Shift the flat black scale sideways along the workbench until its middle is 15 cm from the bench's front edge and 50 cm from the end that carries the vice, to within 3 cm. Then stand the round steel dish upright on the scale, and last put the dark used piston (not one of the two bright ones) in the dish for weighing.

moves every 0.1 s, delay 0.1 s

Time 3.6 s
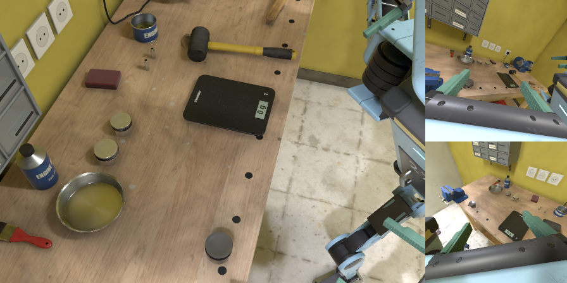C554 R565626421421549464450481584110e612656492 L556651310430508571568479570110e631708240

hold
R498502502500499499500
R496504505501499497500
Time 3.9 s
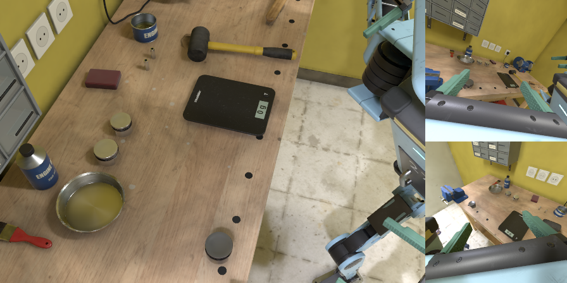C554 R565626421421550464449481584110e611657492 L556651310430508571568479570110e631708240

R490509511502497495500
R484516518502495492500
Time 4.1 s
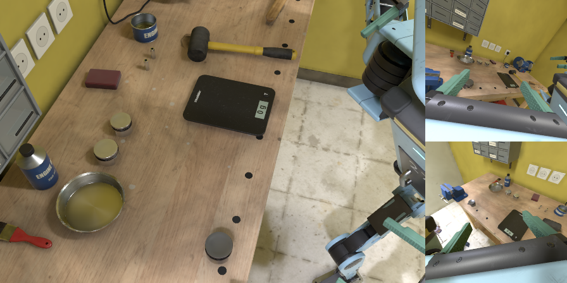C554 R563628424424553463447482583110e608659492 L556651310430508571568479570110e631708240

R478524524503493489500
R475530526505491488500
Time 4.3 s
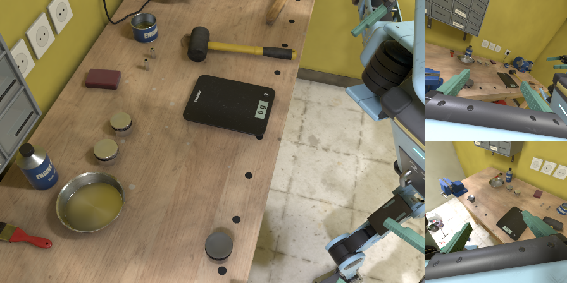C554 R558633429431560460441485579110e603664493 L556651310430508571568479570110e631708240

R474534526506490489500e501527496
R475537525506491489500e517517494
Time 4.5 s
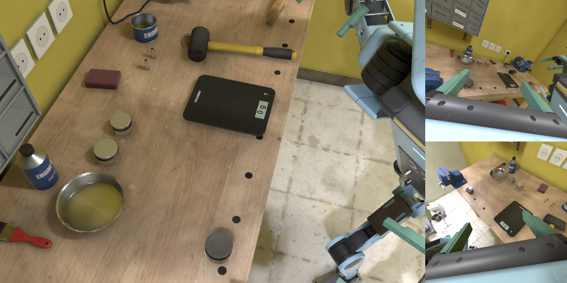C554 R552641434440568457433487573110e602671492 L556651310430508571568479570110e631708240

R476539523506491490500e517514495
R475541521507490492500
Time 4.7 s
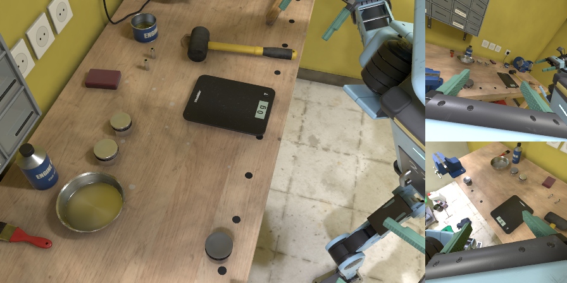C554 R547649439449574456427489567110e606674491 L556651310430508571568479570110e631708241

R475542520508490493500
R476542519508490493500
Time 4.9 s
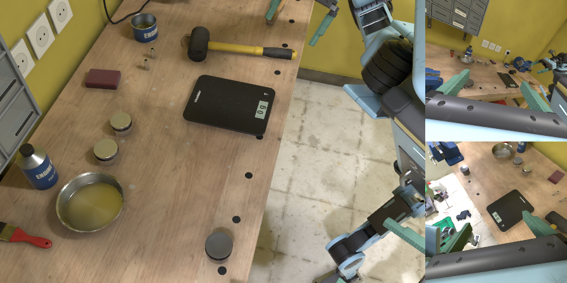C554 R541658443457579456421490561110e607676490 L556651310430508571568479570110e631708240

R477543519508491493500e505495500
R477543518508491493500e504488502
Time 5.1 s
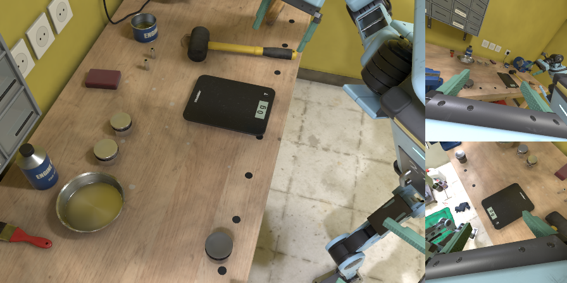C554 R536668447465584458416492554110e607676490 L556651310430508571568479570110e631708240

R477544518509491493500e497489503
R477544518510490493500e489491504
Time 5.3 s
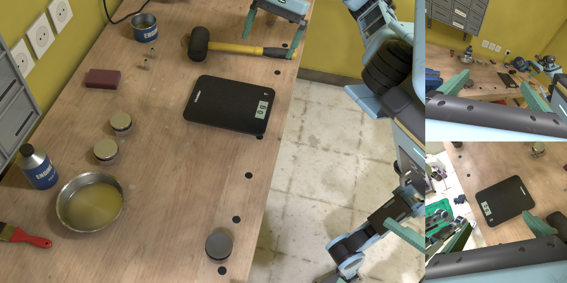C554 R530678451473588461412493547110e607673491 L556651310430508571568479570110e631708241

R477544518510490493500e484491504
R477545517511491493500e480489504
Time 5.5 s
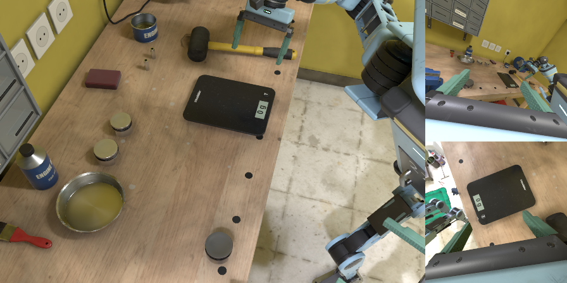C554 R525687454481592466408496539110e603671492 L556651310430508571568479570110e631708240

R479541517511492494500e479491503
R482537516510492494500
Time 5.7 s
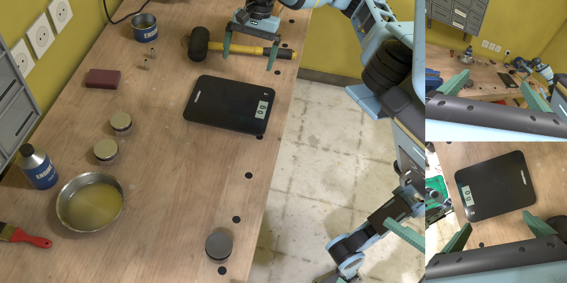C554 R520697458488595472406498533110e598669492 L556651310430508571568479570110e631708241

R486527512508494495500
R491518508506497497500
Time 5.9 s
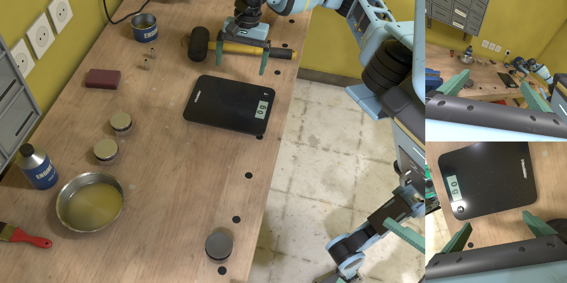C554 R517703461493597478404500528110e594667493 L556651310430508571568479570110e631708241

R496509504503498499500
R499503502
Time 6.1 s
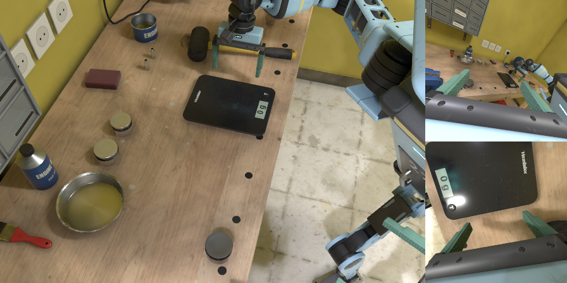C554 R516705461495598480403500526110e593666493 L556651310430508571568479570110e631708241

hold
hold
R502504499500501500500
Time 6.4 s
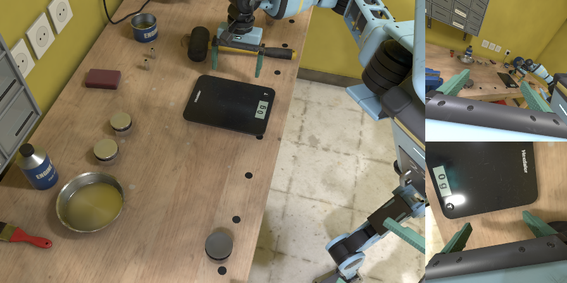C554 R516705462495598480403500526110e593666493 L556651310430508571568479570110e631708241

R503509497500502500500
R503511493500502500500
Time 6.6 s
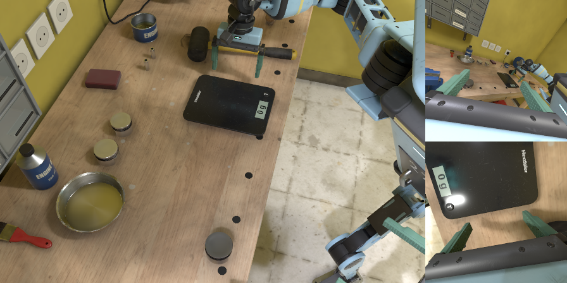C554 R517707461495598480404500527110e594666493 L556651310430508571568479570110e631708241

R501510489
R497507481e494504500
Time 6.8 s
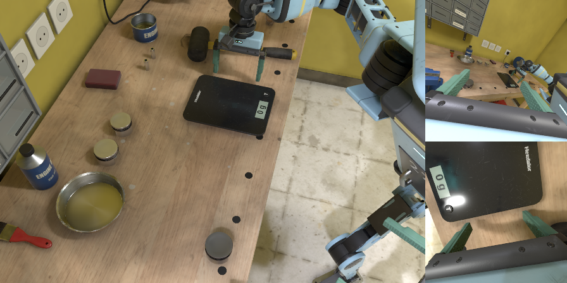C554 R517709459494598480404500528110e594666493 L556651310430508571568479570110e631708241

R494503473
R491501466499499500500
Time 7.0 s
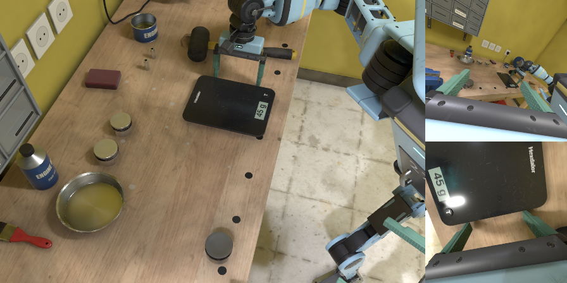C554 R516711455494598481404500528110e591667493 L556651310430508571568479570110e631708240

R490500462
R490499461499499500500
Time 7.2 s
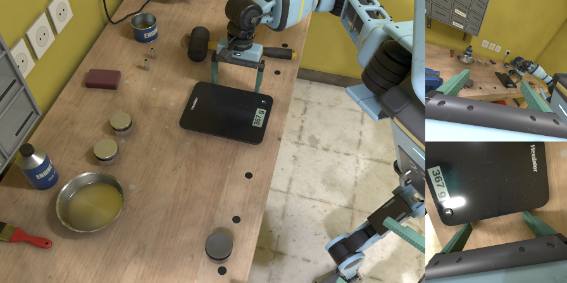C554 R514711448495598480404500528110e585665492 L556651310430508571568479570110e631708240

R491499462
R491499462500499500500e470495495
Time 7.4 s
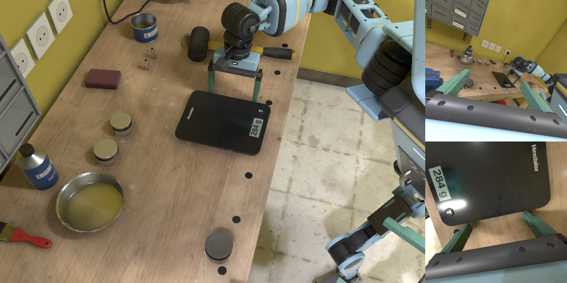C554 R512711440495598480404500527110e579663492 L556651310430508571568479570110e631708240

R491499461e468496493
R492500461499499500500
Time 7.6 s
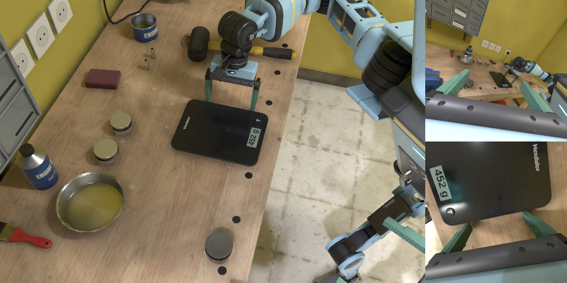C554 R510710432495598481404500527110e572662490 L556651310430508571568479570110e631708240

R492500462
R492500462
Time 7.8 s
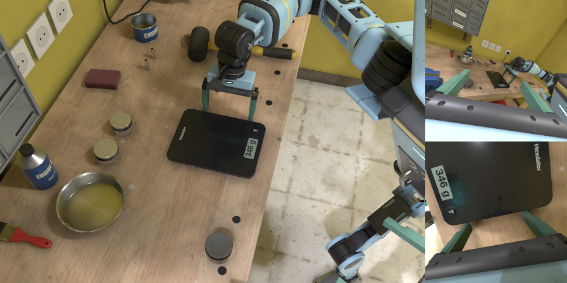C554 R509711423495598481404501526110e565660488 L556651310430508571568479570110e631708240

R492500462
R492500464
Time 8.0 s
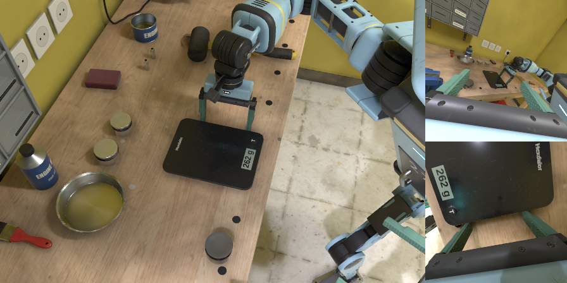C554 R507711415495598481404500527110e557658485 L556651310430508571568479570110e631708240

R493499467
R495499475
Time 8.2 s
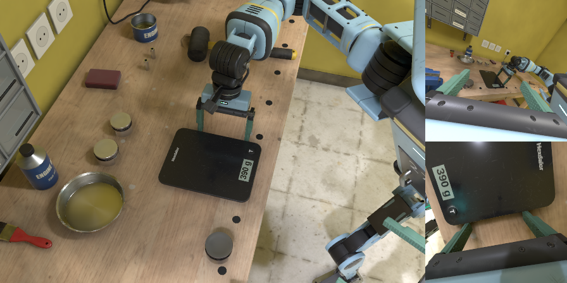C554 R505711407495598481404500527110e551656481 L556651310430508571568479570110e631708240

R497500484
R498500492
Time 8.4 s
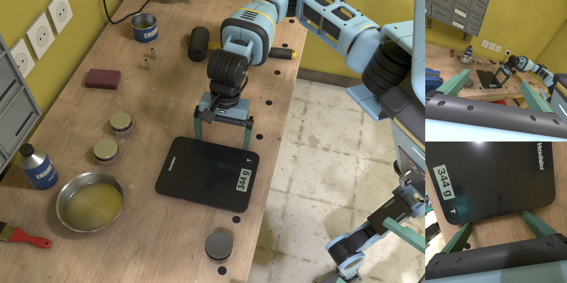C554 R505711403495598481404500527110e548655479 L556651310430508571568479570110e631708240

hold
hold
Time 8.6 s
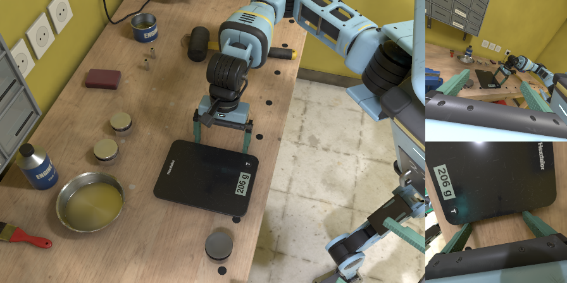C554 R504711401495598480404500526110e547655479 L556651310430508571568479570110e631708240

hold
R500494502
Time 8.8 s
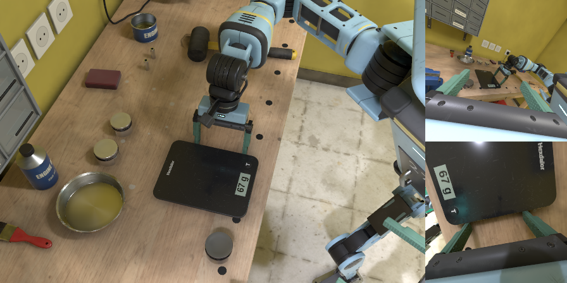C554 R504711401495598480404500526110e547655479 L556651310430508571568479570110e631708240

R500487504499500500492
R499476503499504502500
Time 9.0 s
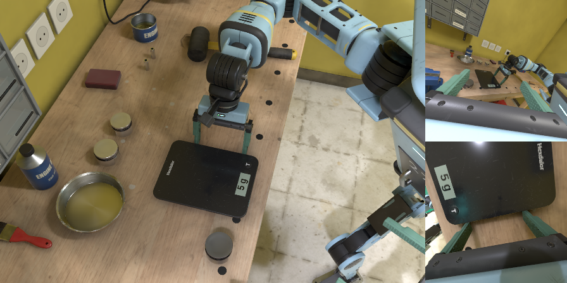C554 R504709402494598480404500526110e548655479 L556651310430508571568479570110e631708240

R496467499500508505484
R486470487499511507500
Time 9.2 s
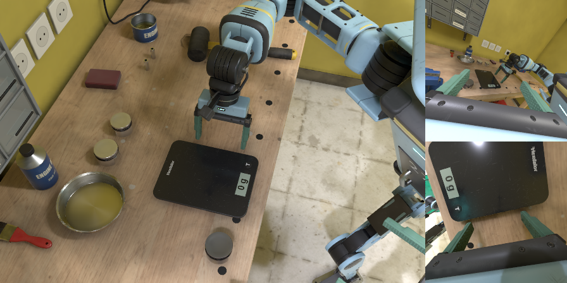C554 R504703402491597480405498531096e549654480 L556651310430508571568479570110e631708240

R473478475498513509492
R465489468498514509500e470486475
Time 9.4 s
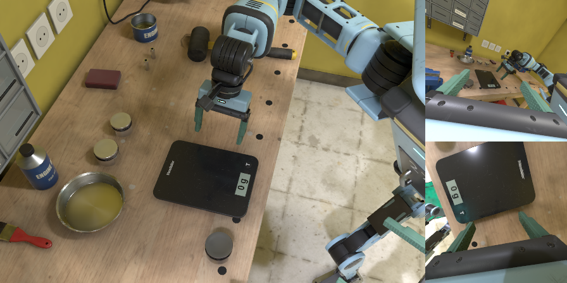C554 R500696398483596479408492539087e544652476 L556651310430508571568479570110e631708240

R462496465499514509492e468484470
R461498463499514509500e467485466
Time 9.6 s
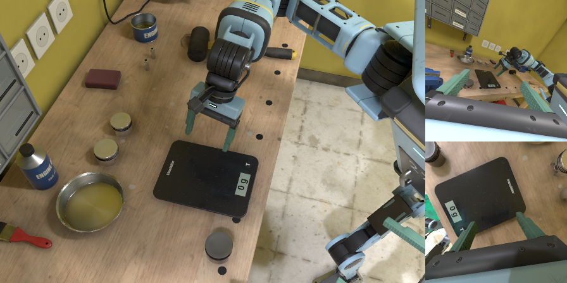C554 R492694391475595481414487549079e537648470 L556651310430508571568479570110e631708241

R460498463498513509492e469488464
R460498463498513509500e471490462
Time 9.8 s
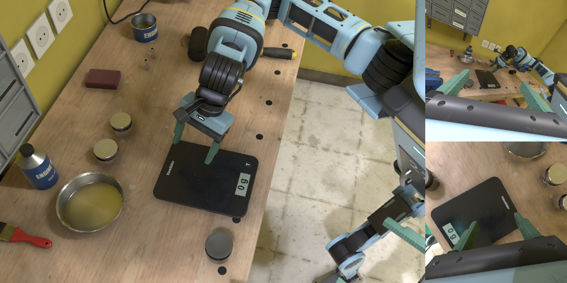C554 R483694382466593483421482558071e530646462 L556652310430508571568479570110e631708240

R460498463498514509492e473490459
R460498463498514509500
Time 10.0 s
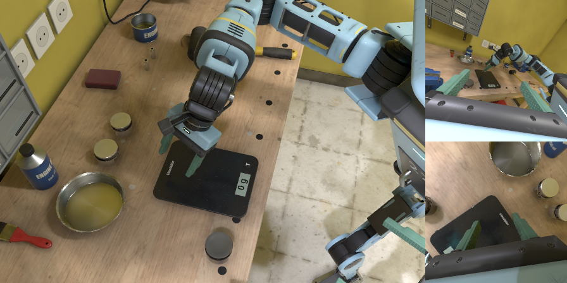C554 R475693374459590485428478566063e524643452 L556651310430508571568479570110e631708240

R460498464499513509491
R460498464498513510500
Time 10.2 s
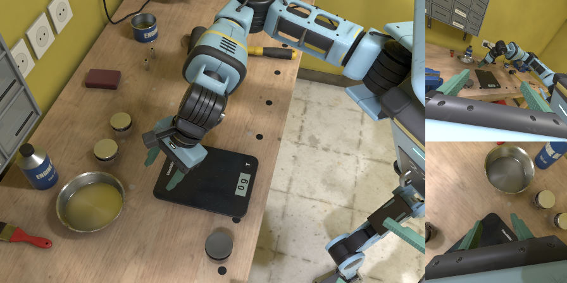C554 R466692366451587489437474574055e519642442 L556651310430508571568479570110e631708240

R460498464498514510492e483497449
R460499465499514510500e486498447
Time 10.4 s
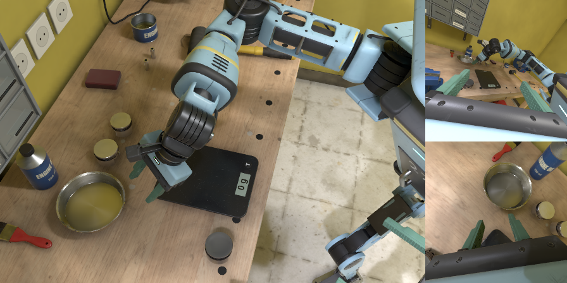C554 R457692358444583493447471580046e515642431 L556651310430508571568479570110e631708240

R462500467499514510496e490501447
R466504473498513509500
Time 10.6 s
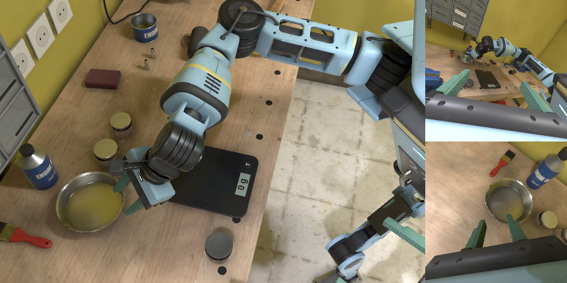C554 R449691350438579499458469585040e513642419 L556651310430508571568479570110e631708240

R472506480499510507500
R480507489499507505500
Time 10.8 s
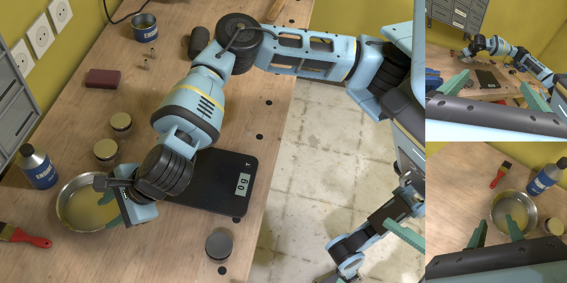C554 R442692344434575503468468589040e512644410 L556651310430508571568479570110e630708240

R488508496500504504500
R494506500500502502500
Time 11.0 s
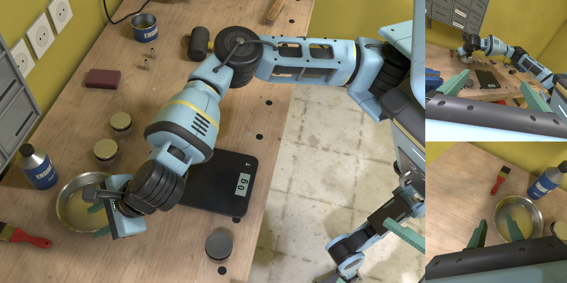C554 R439694342432573506474468591040e512645407 L556651310430508571568479570110e630708240

hold
hold
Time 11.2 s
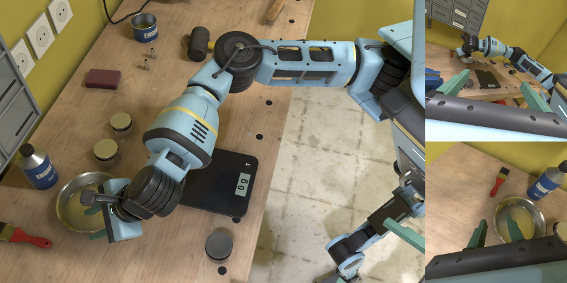C554 R438695342431572507475467591040e512646406 L556651310430508571568479570110e630708240

hold
R498505502
R495512503
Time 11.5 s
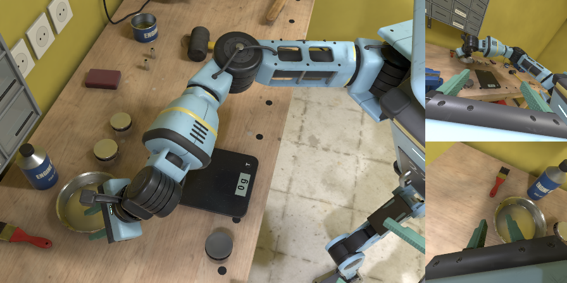C554 R438695342431572507475468591040e512646406 L556651310430508571568479570110e630708240

R491520504
R489523504500501500500
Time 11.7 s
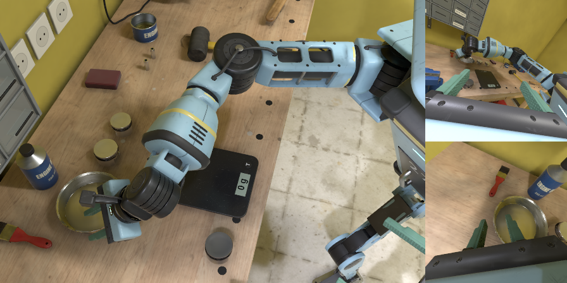C554 R436698343431572507475468591040e512648406 L556651310430508571568479570110e630708240

R491519503
R495513501500500500460
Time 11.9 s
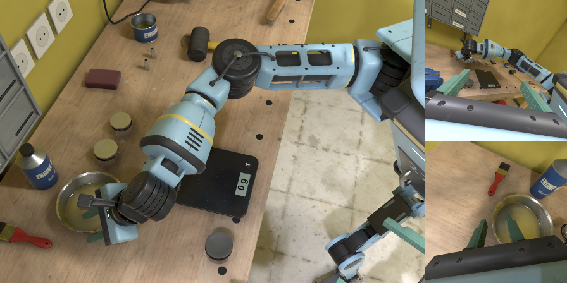C554 R434703344431572507476467591040e512651404 L556651310430508571568479570110e630708240

R498507501
R499504501
